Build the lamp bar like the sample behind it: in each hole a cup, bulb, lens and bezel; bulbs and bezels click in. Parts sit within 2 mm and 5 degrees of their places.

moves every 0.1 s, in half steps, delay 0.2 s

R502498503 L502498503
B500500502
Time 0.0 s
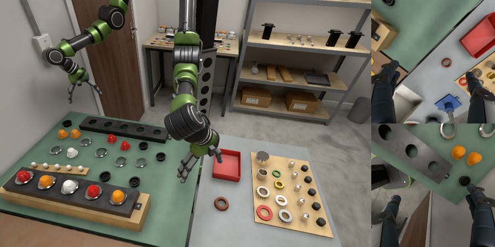C540 R374649471500600500413500451126t500425646i512574647m488574647e408567529 L519636352500600500587500549126t500575645i512426647m488426647e504578430

B500500509
B501501519
B501502528
L501498502 B501502536
B501502545
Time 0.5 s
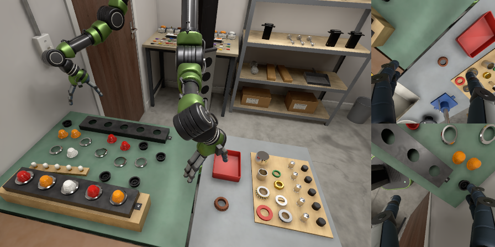C540 R378649465500600500415500447126t500425646i512574647m488574647e409567524 L529636354500600500585500553126t500575645i512426647m488426647e510577430

B501503553
B501503560
B502503566
B502504571
B502504575
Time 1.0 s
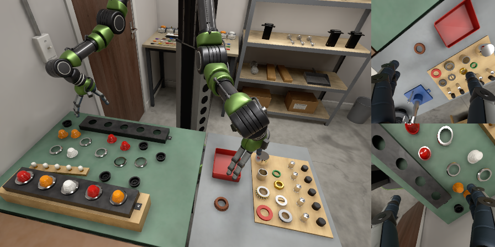C540 R394649444500600500426500433126t500425646i512574647m488574647e414567511 L563636361500600500574500567126t500575645i512426647m488426647e527577433

B502504579
B502504582
B502505583
B501505583
B502504582
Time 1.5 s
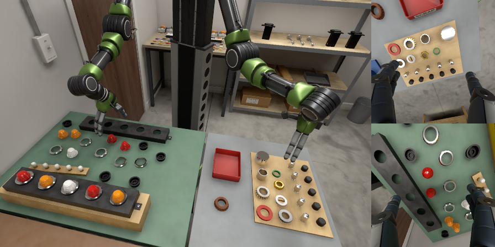C540 R432649415500600500451500413126t500425646i512574647m488574647e431567482 L618636389500600500549500587126t500575645i512426647m488426647e564577448

B502504580
B502504577
B501504572
B501503567
B502503562
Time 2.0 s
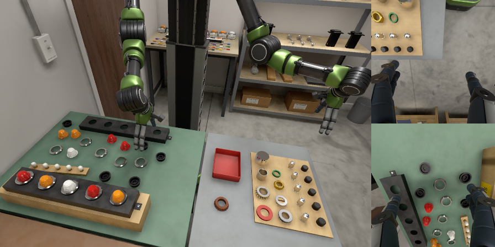C540 R469649401500600500476500403126t500425646i512574647m488574647e448567467 L656636426500600500524500597126t500575645i512426647m488426647e586578466

B502503556
B501503548
B501502539
B501501531
B501501522
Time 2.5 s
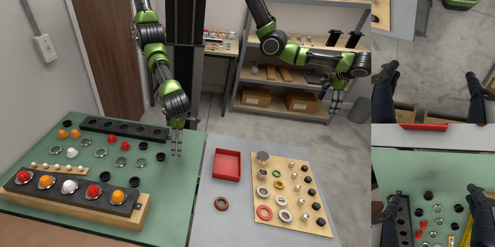C540 R502649398500600500498500400126t500425646i512574647m488574647e469567456 L679636462500600500502500600126t500575645i512426647m488426647e603578489

B500501513
hold
hold
hold
hold
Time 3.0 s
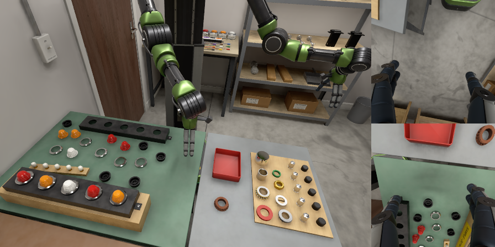C540 R509649398500600500503500400126t500425646i512574647m488574647e474567455 L682636470500600500498500600126t500575645i512426647m488426647e606578494

hold
E488499
E463498
E430496
E397495
E371494
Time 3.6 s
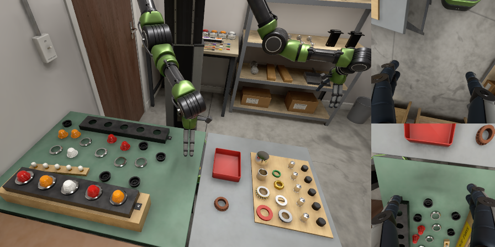C540 R508649398500600500503500400126t500425646i512574647m488574647e473567455 L682636470500600500498500600126t500575645i512426647m488426647e606577493

E357493
E355493
E366493
E389494
E423496
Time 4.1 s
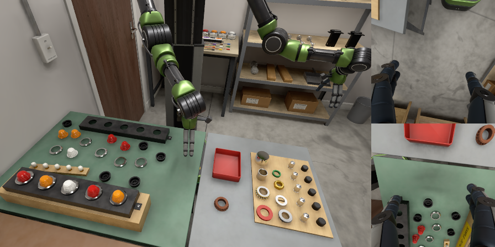C540 R508649398500600500503500400126t500425646i512574647m488574647e473567455 L682636470500600500498500600126t500575645i512426647m488426647e606578493

hold
hold
hold
hold
hold
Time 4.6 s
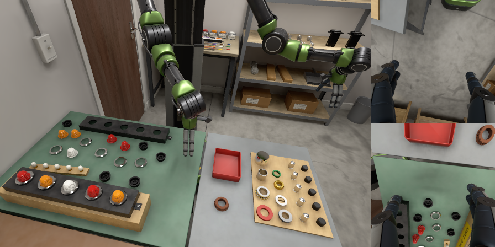C540 R508649398500600500503500400126t500425646i512574647m488574647e473567455 L682636470500600500498500600126t500575645i512426647m488426647e606577493

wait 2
R501502495493488492500t500507500i500493500m500493500
R505508485483474484500t500512500i500488500m500488500
R508510479477460477500t500511500i500489500m500489500
R512510477473452474500t500510499i500490499m500490499
R512508477470444474500t500511500i500489500m500489500
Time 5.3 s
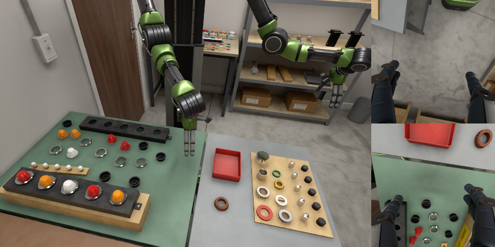C540 R509650396505600496510495401113t500434646i512564647m488564647e472569457 L682636470500600500498500600126t500575645i512426647m488426647e606577493

R511506479468436475500t500511500i500489500m500489500
R510502485467430476500t500512500i500488500m500488500
R507498489466424479500t500511500i500489500m500489500
R501494497466418483500t500504500i500497500m500497500
R495492503466414486500t500517498i500487499m500487499
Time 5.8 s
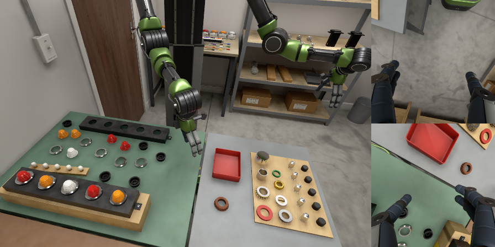C540 R512651391525595483542473413083t500449646i512549647m488549647e470575463 L682636470500600500498500600126t500575645i512426647m488426647e606577493

R487490513467410492500t500504500i500497500m500497500
R481488519467408496500t500517497i500486498m500486498
R471486525470406504500t500495500i500503500m500503500
R462486530471404510500
R453484534474406516500
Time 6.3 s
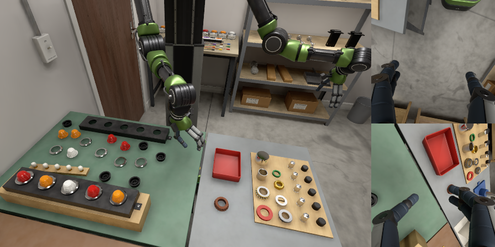C540 R512650391544588483578453459056t500464645i512537646m488537646e465583472 L682636470500600500498500600126t500575645i512426647m488426647e606577493

R443484537476408522500
R433482536477410528500
R427482535480414533500
R422480533482420536500
R420476530486426539500
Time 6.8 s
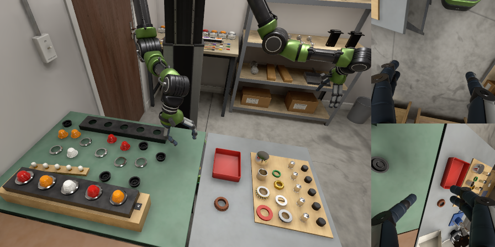C540 R501647399540592497588463530066t500458645i512541646m488541646e458591486 L682636470500600500498500600126t500575645i512426647m488426647e606577493

R418474527487432541500
R420470523489438540500
R423470523491444538500
R429470522491452536500
R449476517494468525500
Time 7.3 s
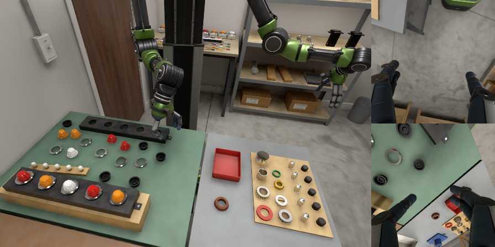C540 R487643403517599502571487569066t500458645i512541646m488541646e455594494 L682636470500600500498500600126t500575645i512426647m488426647e606577493

R471486510
R487494506499494505500
hold
hold
hold
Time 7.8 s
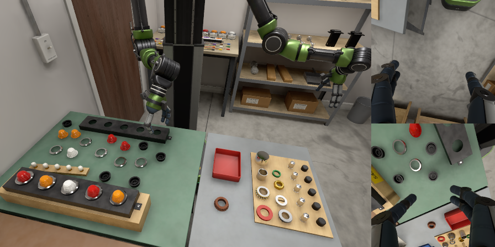C540 R477639406500600500555500584066t500458645i512541646m488541646e452595499 L682636470500600500498500600126t500575645i512426647m488426647e606577493

hold
hold
R496498505
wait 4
R498506501e501506497 L497504502e502504499
R498516501e501518497 L497516502e502516499
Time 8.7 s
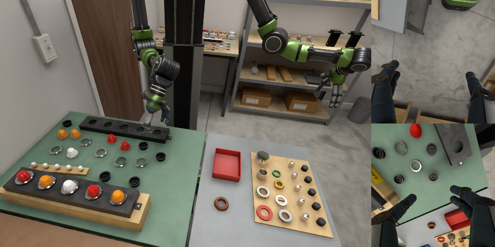C540 R477638407500600500555500584066t500458645i512541646m488541646e452595500 L682636470500600500498500600126t500575645i512426647m488426647e606577493

R498532501e501534497 L497532502e502532499
R498548501e501546497 L498546501e502544499
R498562501e502554499 L498560501e503550498
R497566502e500556500 L498564501e503554498
R498564504e500556500 L499562503e502554499
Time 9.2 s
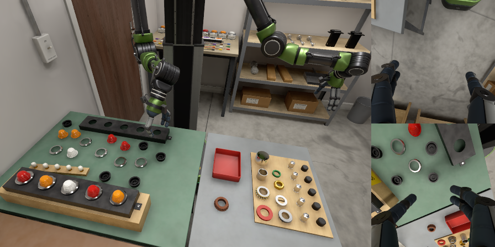C540 R477646406500600500555500584066t500458645i512541646m488541646e452602500 L682643470500600500498500600126t500575645i512426647m488426647e606584493

R498558504e502556499 L498556504e502554499
R498552504e501554497 L498550504e502554499
R498552501e501554497 L497550502e502554499
R498552501e501554497 L497552502e502554499
R498554501e501554497 L498554501e502554499
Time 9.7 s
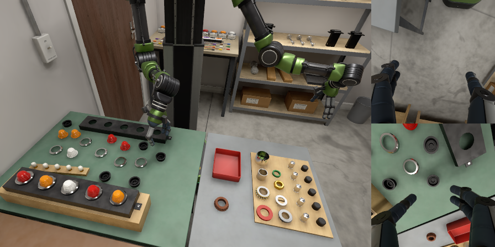C540 R477658407500600500555500584066t500458645i512541646m488541646e452613500 L682655470500600500498500600126t500575645i512426647m488426647e606595493

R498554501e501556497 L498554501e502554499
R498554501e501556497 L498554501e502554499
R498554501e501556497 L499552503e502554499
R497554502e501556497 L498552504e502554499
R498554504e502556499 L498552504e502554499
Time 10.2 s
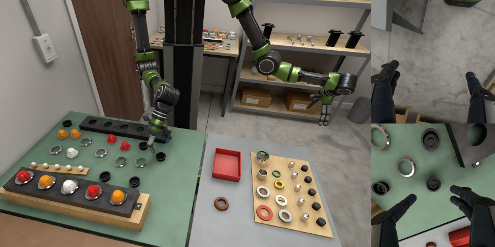C540 R477669406500600500555500584066t500458645i512541646m488541646e452624500 L682667470500600500498500600126t500575645i512426647m488426647e606606493

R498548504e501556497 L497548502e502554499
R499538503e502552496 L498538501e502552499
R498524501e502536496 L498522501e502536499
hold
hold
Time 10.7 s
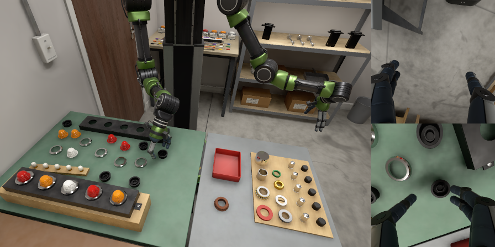C540 R477678407500600500555500584066t500458645i512541646m488541646e452633500 L682676470500600500498500600126t500575645i512426647m488426647e606615493

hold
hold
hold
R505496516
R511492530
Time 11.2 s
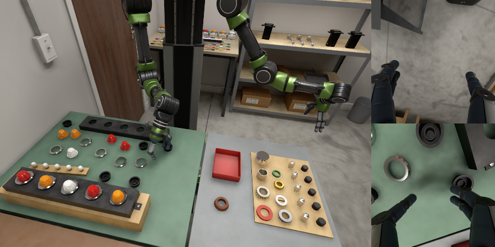C540 R477679407500600500555500584066t500458645i512541646m488541646e452636500 L682676470500600500498500600126t500575645i512426647m488426647e606618493

R523492554500498500500
R531496570
R533504574
R529510567500498500500
R520512544
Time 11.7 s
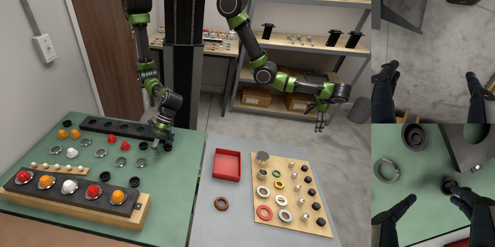C540 R481678415500600500554500584066t500458645i512541646m488541646e451636504 L682676470500600500498500600126t500575645i512426647m488426647e606617493

R507510524
R501506509
hold
hold
hold
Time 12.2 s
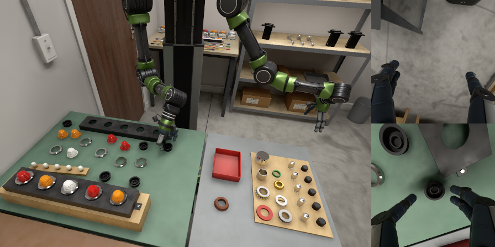C540 R484680421500600500554500584066t500458645i512541646m488541646e449637510 L682676470500600500498500600126t500575645i512426647m488426647e606617493

R499510503t500504500i500496500m500496500
R500518504t500505500i500495500m500495500
R500524504t500505500i500495500m500495500
R500524504t500505500i500495500m500495500
R499518503t500505500i500495500m500495500
R499512503t500505500i500495500m500495500
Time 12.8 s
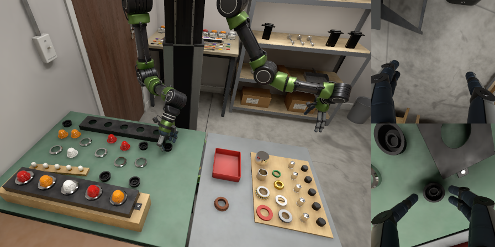C540 R484682422500600500554500584058t500462645i512537646m488537646e449637510 L682676470500600500498500600126t500575645i512426647m488426647e606617493

R498506501t500505500i500495500m500495500
Rt500504500i500495500m500495500
Rt500504500i500495500m500495500
R498498501t500499500i500499500m500495500
R498484501501500502500t500501500i500499500m500499500
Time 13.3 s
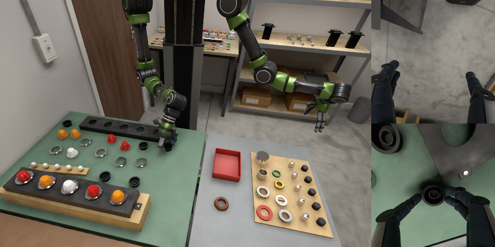C540 R484685422500600500554500584044t500469645i512530647m488530647e449637510 L682676470500600500498500600126t500575645i512426647m488426647e606617493

R496468505t500504499i500498499m500499499
R489444513503502505500
R480428529503502505500
R463430551504502507500t500503500i500497500m500498500
R448444572506502506500
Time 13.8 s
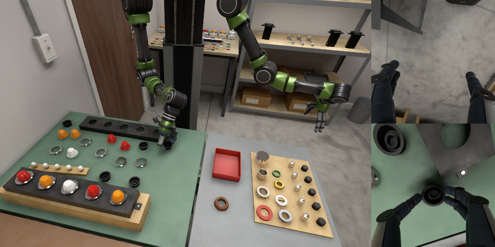C540 R484681422499600500554500584043t500470645i512530646m488529646e449637510 L682676470500600500498500600126t500575645i512426647m488426647e606617493

R437470585507502508500m500497500
R436490588507502508500
R444508576505502509500
R455516560504502507500
R472516538
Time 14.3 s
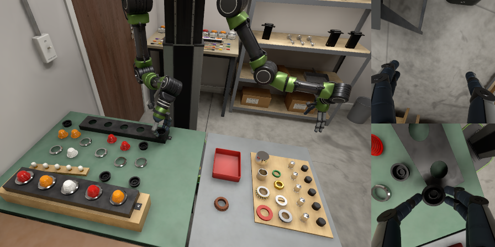C540 R473671437494600504555500583042t500470645i512529647m488529647e442638522 L682676470500600500498500600126t500575645i512426647m488426647e606617493

R486514520
hold
hold
hold
hold
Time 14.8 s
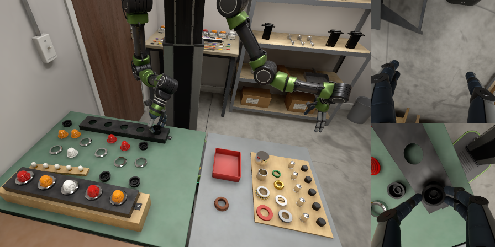C540 R469674443491599506556500583042t500470645i512529647m488529647e439637526 L682676470500600500498500600126t500575645i512426647m488426647e606617493

R498508504501500502500
R498516504502500503500
R498518504
R498516501
R500512500
R500508500
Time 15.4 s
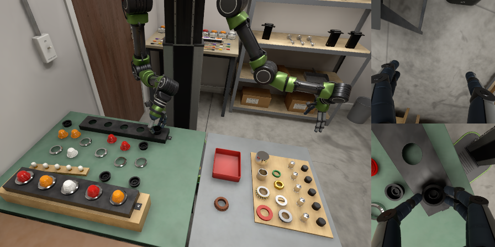C540 R469676444490599507556500583042t500470645i512529647m488529647e439637526 L682676470500600500498500600126t500575645i512426647m488426647e606617493

R498508501495500496500
R496508505492500491500
R494508506490500487500
R492508507491500485500
hold
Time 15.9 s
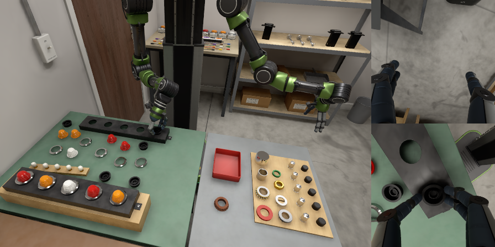C540 R469678443492600505556501583042t500470645i512529647m488529647e437637529 L682676470500600500498500600126t500575645i512426647m488426647e606617493

R495502503496500493500
hold
R498500501
hold
hold
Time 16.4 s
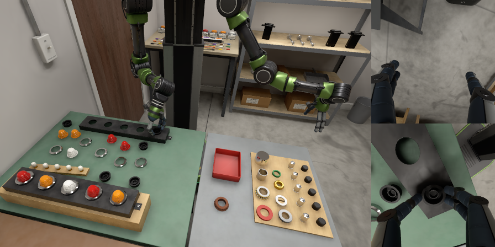C540 R468679444498600501556500583042t500470645i512529647m488529647e436636532 L682676470500600500498500600126t500575645i512426647m488426647e606617493

R498500501500498500500t500502500i500499500m500499500
Rt500501500i500500501m500501500
Rt500498500i500502500m500502500
R499498503t500497500i500503500m500503500
R499492503500506500500t500496500i500504500m500504500
R497484502500514500500t500492500i500508500m500509500
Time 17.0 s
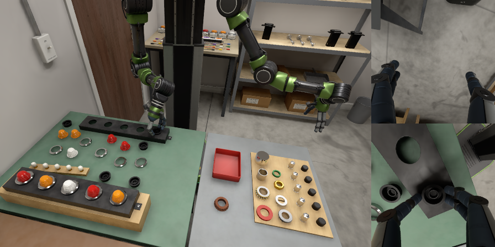C540 R468679444498600501555500584046t500468646i512531647m488530647e436636532 L682676470500600500498500600126t500575645i512426647m488426647e606617493

R491478494499524498500t500491500i500510500m500510500
R484476482499532498500t500493500
R474480469499540498500
R467484457500544500500
R461490447500546500500
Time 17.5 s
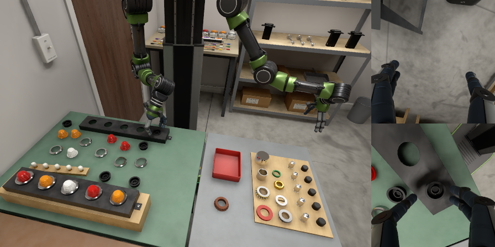C540 R467676441499600501568500574066t500458646i512541647m488541647e438637528 L682676470500600500498500600126t500575645i512426647m488426647e606617493

R457496442498548501500
R455502441498548501500
R457508444498548501500
R460512449499546498500
R466514455499544498500
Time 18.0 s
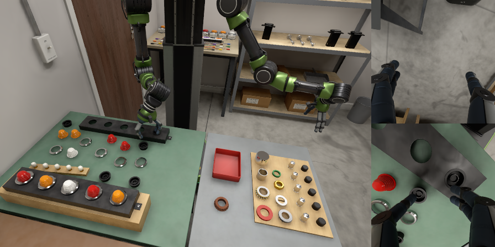C540 R460675431499600501586500550066t500458646i512542647m488541647e443638519 L682676470500600500498500600126t500575645i512426647m488426647e606617493

R473518467497542499500
R481520476498536501500
R488518488498526501500
R494512494500514500500
hold
